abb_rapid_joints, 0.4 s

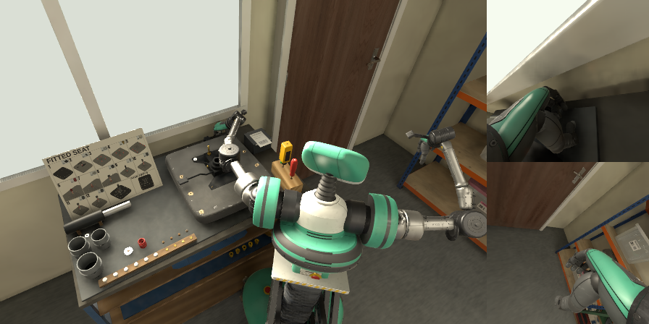R joints 107 86 -51 112 -102 96 -155, 491 -430 1015, -3 -14 -99, 99 -14 0, 62, tips 15 9 124, 21 85 126, 4 86 125, -12 86 122, -28 87 110. L joints 104 44 -89 44 48 -78 77, 698 542 772, -4 9 -100, -31 -95 -8, 13, tips 18 -27 107, 18 -66 108, 6 -44 74, -10 -40 66, -21 -39 59. Torso joints 107. Base. Camera -605 170 1914, 70 13 -71, 20 -98 2
T_ROB_R: MoveAbsJ [106.8,86.4,-51.4,111.6,-102.2,96.2,-154.7], vmax, fine, tool0;
T_ROB_R: g_MoveTo 62.0;
T_ROB_R: Set_thumb [14.6,8.6,124.3];
T_ROB_R: Set_index [21.0,85.3,125.6];
T_ROB_R: Set_middle [4.1,85.8,125.3];
T_ROB_R: Set_ring [-12.4,85.9,121.7];
T_ROB_R: Set_little [-27.8,87.5,109.8];
T_ROB_L: MoveAbsJ [103.5,43.7,-88.8,43.9,47.9,-78.0,77.3], vmax, fine, tool0;
T_ROB_L: g_MoveTo 13.3;
T_ROB_L: Set_thumb [17.8,-26.6,107.4];
T_ROB_L: Set_index [17.6,-66.2,108.1];
T_ROB_L: Set_middle [6.1,-43.5,74.0];
T_ROB_L: Set_ring [-9.5,-40.2,65.9];
T_ROB_L: Set_little [-21.5,-39.1,59.4];
Set_torso [107.4];
Set_base [0.0,0.0,0.0];

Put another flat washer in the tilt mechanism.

T_ROB_R: MoveAbsJ [106.7,86.4,-51.4,111.6,-102.3,96.2,-154.7], vmax, fine, tool0;
T_ROB_R: g_MoveTo 62.1;
T_ROB_R: Set_thumb [14.7,8.4,124.3];
T_ROB_R: Set_index [20.9,85.5,125.6];
T_ROB_R: Set_middle [4.1,85.6,124.9];
T_ROB_R: Set_ring [-12.4,85.8,121.7];
T_ROB_R: Set_little [-28.4,89.9,108.9];
T_ROB_L: MoveAbsJ [103.9,44.4,-87.7,46.7,49.0,-81.0,78.4], vmax, fine, tool0;
T_ROB_L: g_MoveTo 13.2;
T_ROB_L: Set_thumb [17.7,-26.8,106.2];
T_ROB_L: Set_index [17.8,-66.0,108.1];
T_ROB_L: Set_middle [6.1,-43.5,73.6];
T_ROB_L: Set_ring [-9.6,-40.3,65.5];
T_ROB_L: Set_little [-21.3,-39.1,59.2];
Set_base [0.0,0.1,0.0];
